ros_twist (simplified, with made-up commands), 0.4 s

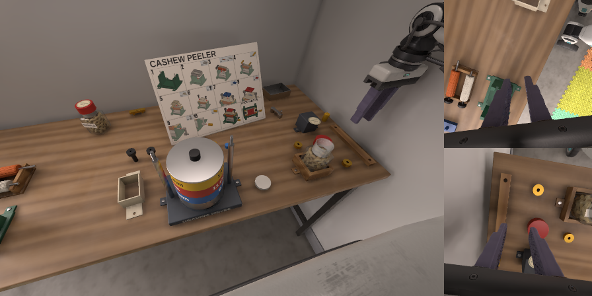R 441 -588 144, -1 1 -100, 2 100 1, 40. L 430 380 303, 0 0 -100, -88 -48 0, 25. Base. Head -17 49. Camera 145 -23 506, 63 -19 -75, -29 -96 0

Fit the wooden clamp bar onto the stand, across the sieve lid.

right_twist: {linear: {x: 0.003, y: -0.028, z: -0.140}, angular: {x: 0.00, y: 0.00, z: 0.00}}
right_gripper: {position: 0.040}
left_twist: {linear: {x: 0.000, y: 0.000, z: 0.000}, angular: {x: 0.00, y: 0.00, z: 0.00}}
left_gripper: {position: 0.025}
cmd_vel: {linear: {x: 0.000, y: 0.000}, angular: {z: 0.000}}
head: {pan: 0.00, tilt: 0.00}
